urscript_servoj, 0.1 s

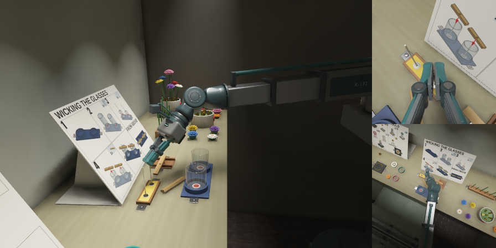R joints -18 87 141 119 32 -46 136, 852 348 94, 51 57 -65, 74 -67 0, 1. Torso joints 588. Base. Camera 631 950 408, 17 -93 -31, -99 -17 -4
servoj([-0.3097, 1.5200, 0.141, 0.119, 0.5586, -0.8080, 2.3735])
rq_move(252)
set_torso([0.588])
set_base([0.000, 0.000, 0.0000])

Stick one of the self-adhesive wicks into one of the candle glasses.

servoj([-0.3014, 1.5586, 0.135, 0.112, 0.5461, -0.8453, 2.3916])
rq_move(255)
